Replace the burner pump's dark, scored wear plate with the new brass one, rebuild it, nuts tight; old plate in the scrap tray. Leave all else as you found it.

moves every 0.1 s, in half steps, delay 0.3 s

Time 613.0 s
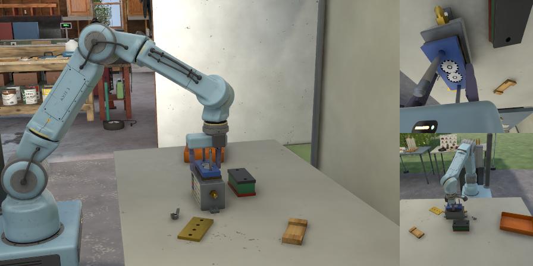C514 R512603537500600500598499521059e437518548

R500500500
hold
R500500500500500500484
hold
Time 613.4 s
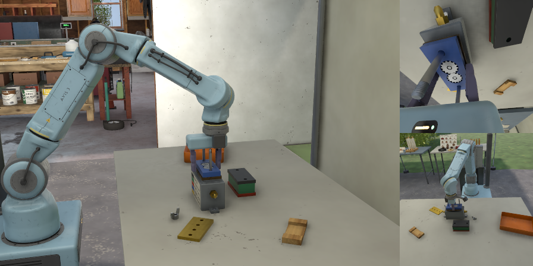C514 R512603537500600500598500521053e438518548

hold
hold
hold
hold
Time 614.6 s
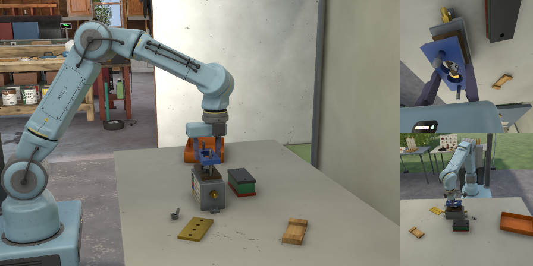C514 R512593537501600500598499521047e434516547

R473452516
R459480526
R445520536
R437550538
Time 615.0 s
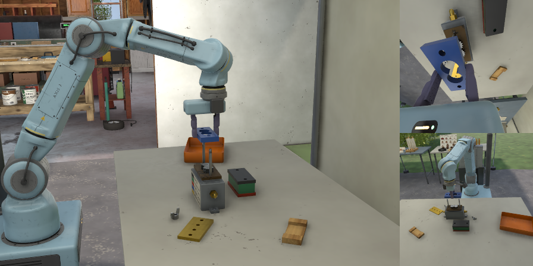C514 R511578538501600500598499521047e430514546

R439568537500500502500
R444576533
R448582532
R453582529
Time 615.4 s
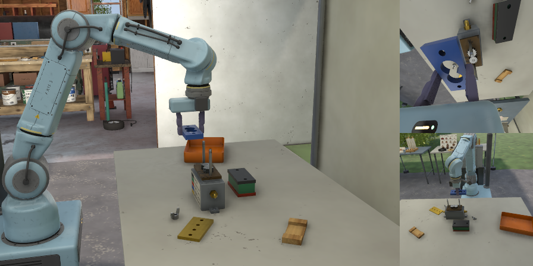C514 R500581545501600500598499521047e419509547

R455586527
R460584524
R466582519
R475580516
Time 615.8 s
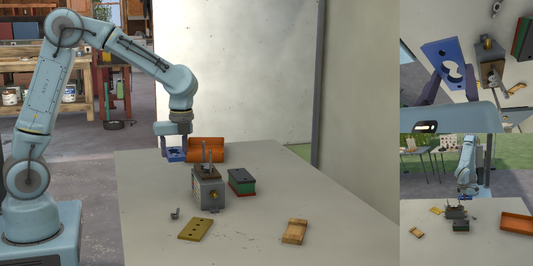C514 R488599552501600500598499521047e416508549

R486556510
R493538505
R498524500
R498520500
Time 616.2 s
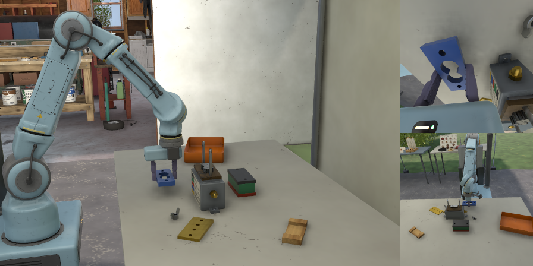C514 R481618556501600500598499521047e421510553

hold
R500506500
hold
hold
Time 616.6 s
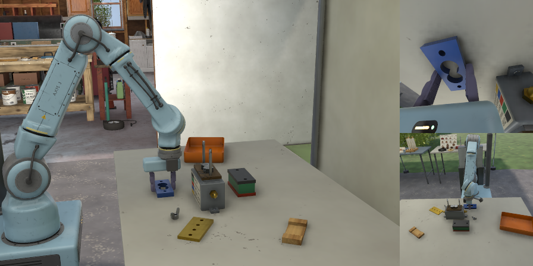C514 R480625557501600500598499522047e425512554

R500498500
hold
hold
hold
R500500500500500500511
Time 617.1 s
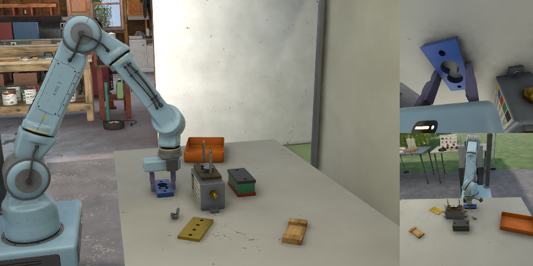C514 R480625557500600500598499522047e425512554

hold
hold
hold
hold
hold
